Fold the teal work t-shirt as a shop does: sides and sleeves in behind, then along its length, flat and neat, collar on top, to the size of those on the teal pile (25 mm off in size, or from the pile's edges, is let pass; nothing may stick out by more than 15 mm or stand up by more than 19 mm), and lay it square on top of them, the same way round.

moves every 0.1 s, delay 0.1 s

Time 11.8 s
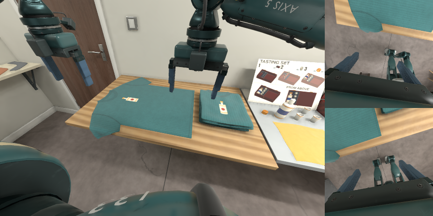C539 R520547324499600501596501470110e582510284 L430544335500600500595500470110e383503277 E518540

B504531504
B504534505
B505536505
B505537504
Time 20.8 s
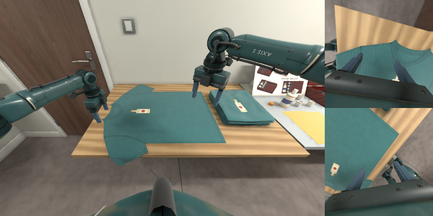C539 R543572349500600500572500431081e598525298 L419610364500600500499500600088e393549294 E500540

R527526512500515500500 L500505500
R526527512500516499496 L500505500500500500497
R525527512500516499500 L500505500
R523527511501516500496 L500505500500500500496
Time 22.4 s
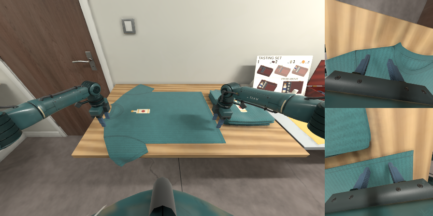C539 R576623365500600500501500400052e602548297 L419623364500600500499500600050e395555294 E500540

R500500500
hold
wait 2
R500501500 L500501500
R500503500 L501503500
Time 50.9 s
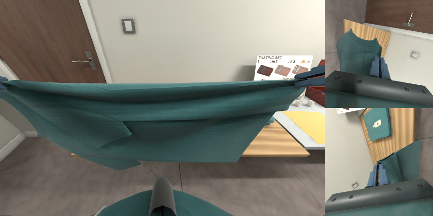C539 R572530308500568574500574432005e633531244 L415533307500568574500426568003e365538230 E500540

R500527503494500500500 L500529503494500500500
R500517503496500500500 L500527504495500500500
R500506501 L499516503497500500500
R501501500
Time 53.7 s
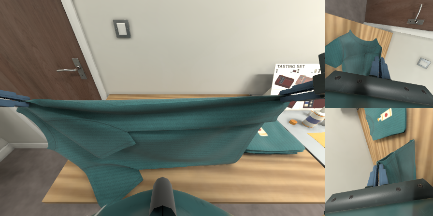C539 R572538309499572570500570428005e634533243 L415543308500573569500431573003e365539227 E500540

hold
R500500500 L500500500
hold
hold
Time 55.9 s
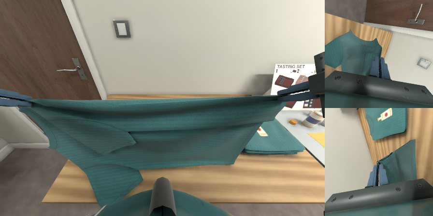C539 R572540311499572569500569428005e633533244 L415544311500573569500431573003e365538229 E500540

R500512520498500500500 L499510521497500500500
R501513520498500500500 L499510520
R501513519498500500500 L500510519498500500500
R500512519498500500500 L500511519
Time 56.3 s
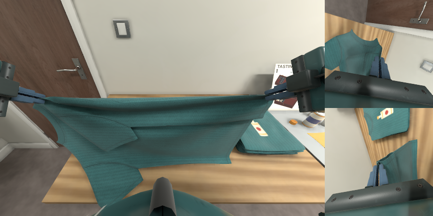C539 R572545320499575566500566425005e633532249 L415549319500575566500434575003e365537236 E500540

R500513519498500500500 L500511520498500500500
R500513519498500500500 L499511520498499500500
R501513519498500499500 L500511520498499500500
R500513519498500499500 L500512519498500500500
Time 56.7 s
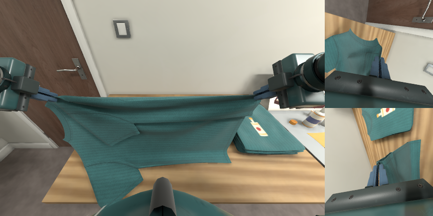C539 R572550327499577564500564423005e632532252 L415553327500577564500436577003e365537242 E500540

R500513519498500500500 L499513519498500500500
R500514518498500500500 L499513518498500500500
R500514518498500500500 L500512518498500500500
R500514518498500500500 L500512518498500501500
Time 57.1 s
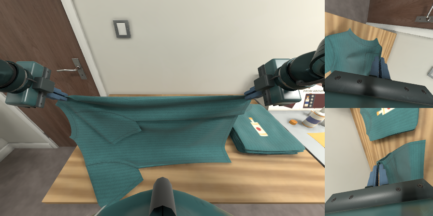C539 R572557336500579561500561421005e630532259 L414559336500579561500439579003e366538250 E500540

R501514518498501500500 L500513518498500501500
R501514518498501500500e496498511 L500513518498500500500
R500514517498500500500 L500513518498500500500
R500514517 L499513518498500500500
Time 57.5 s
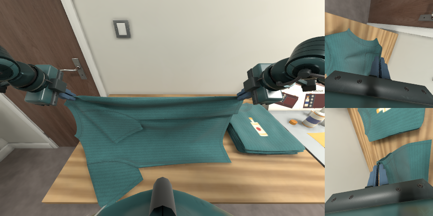C539 R572563344500581558500558419005e628532264 L414565344500581559500441581003e368539257 E500540

R500515517498500500500 L500514517498500500500
R500515517498500500500 L500514517498500500500
R500515517498500500500 L499514517
R501516517 L499514517499500500500e505501513
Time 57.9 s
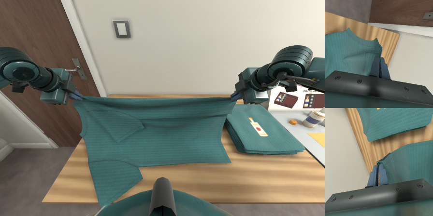C539 R572569351500583556500556417005e626533268 L415571350500583556500444583003e369541261 E500540

R500515517 L500514517e505500512
R500515516499500500500 L500514517499499500500
R500516516 L500515517
R501517516 L500516517499500500500
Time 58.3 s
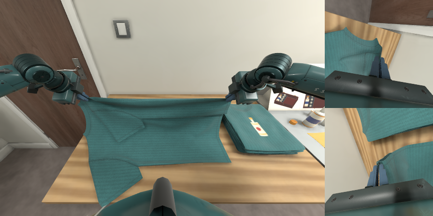C539 R572575358499584555500555416005e624535273 L414577358500583555500445583003e371541267 E500540

R500517516499500499500 L500516517
R500516517 L500516516499500500500
R500516517499500500500 L500516516
R501516516e493503510 L500517516499500500500
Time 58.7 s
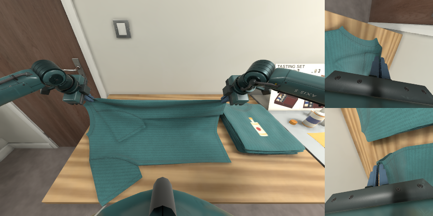C539 R572583366500585553500553415005e620537280 L415585366500584554500446584003e375544273 E500540

R501517515e492503511 L500517516
R500517515499500500500e492502510 L500517516499500500500
R500518515e491505512 L500517515
R500517516 L499517515499500500500
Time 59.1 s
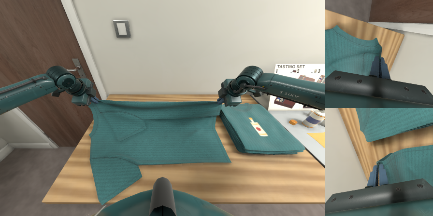C539 R572590372500585552500552415005e617538283 L414591372500585553500447585003e378546277 E500540

R500518515500500500500 L499518515
R501518514499500500500 L500519515499500500500
R500518515 L500518515
R500517514499500500500 L500518514499500500500
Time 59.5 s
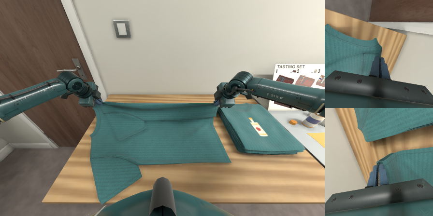C539 R572598378499586551500551414005e613541288 L414600378500586551500449586003e382549282 E500540

R500515511 L500514511
R500510508 L500509508
L500505504
hold
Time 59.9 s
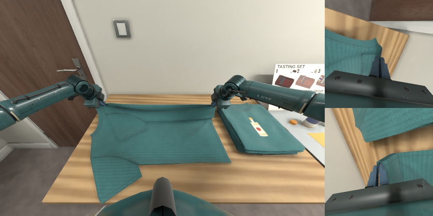C539 R572604383499587550500550413005e609544291 L414606383500586551500449586003e386552286 E500540

hold
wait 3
R501500500
L499499500499500500500
R500502501 L499501501
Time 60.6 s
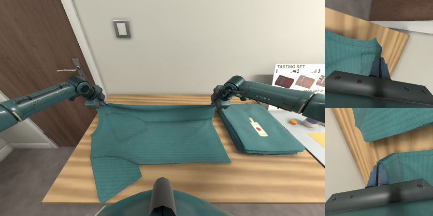C539 R572604384499586550500550414005e609544292 L414606384500586551500449586003e386552286 E500540

R500504503 L500504503
R500508507499500499500 L500508506
R500511510 L500511510
R500514511 L500514512
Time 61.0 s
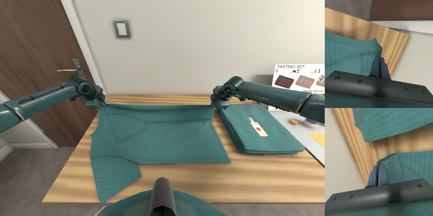C539 R572606385500587550500550413005e608545293 L414608385500587550500450587003e387553288 E500540

R501515511 L500514512499499501500
R500514511500500500500 L500514511
R500514511 L500514511
R500514512499500500500 L499514512
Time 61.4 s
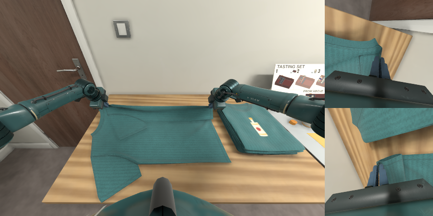C539 R572613391500587549500549413005e602549297 L414615390499587549499451587003e394556293 E500540

R500513512 L500513512500500500500
R500514512 L500514512
R500514512 L500514512
R500514512 L500514512
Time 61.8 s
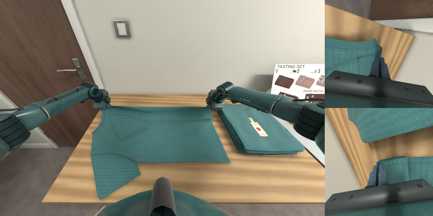C539 R572619396500588548500548412005e595553301 L414621396500587549499451587003e400559297 E500540

R500514512 L500513512500500500500
R500512511 L500511511
R500509508 L500509508
R500505504 L500506505
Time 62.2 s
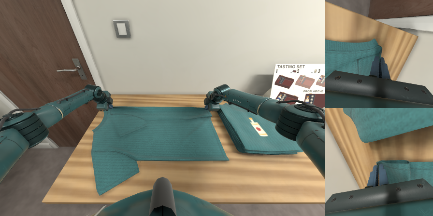C539 R572624400500588548500548412005e589556303 L414626400500587549499451587003e407561300 E500540

hold
hold
hold
hold
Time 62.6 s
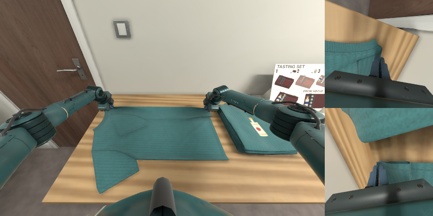C539 R572625401500587548500548413005e587557304 L414627401500587549500451587003e409562301 E500540

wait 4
R500499503501500500505 L499499501500500500510
R500498505501500500515 L499498503501500500517
R500498505502500500500 L500497504
R500498504502500500516 L501497505502500500511
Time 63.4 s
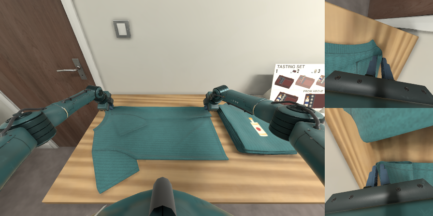C539 R572625402500587549500549413018e586557304 L414627402500587550500450587020e410561302 E500540

R501498504502500500500 L501497505502500500500
R500497505502500500511 L500498505502500500511
R500497505 L500498505502500500500
R500498504501500500500 L500498504502500500500
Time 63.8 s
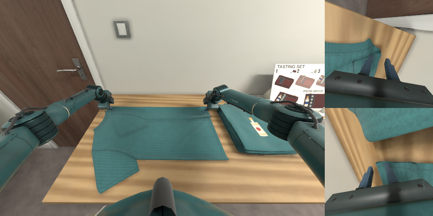C539 R572624404500586552500552414039e586557304 L414626404500586552500448586038e411561302 E500540

R499499502501500500500 L500498502
hold
hold
hold
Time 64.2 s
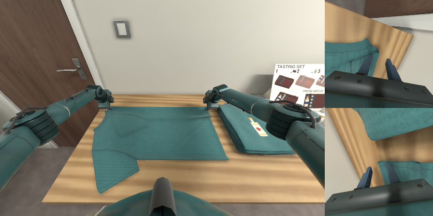C539 R572623405500585553500553415040e585557305 L414625405500585553500447585040e411561302 E500540

R500495501501500500500 L500496502
R500490503 L500490503501500500500
R500484503502500500500 L501483503502500500500e492492499
R500480503 L500480501502500500500e488489499
R501479501 L500479500
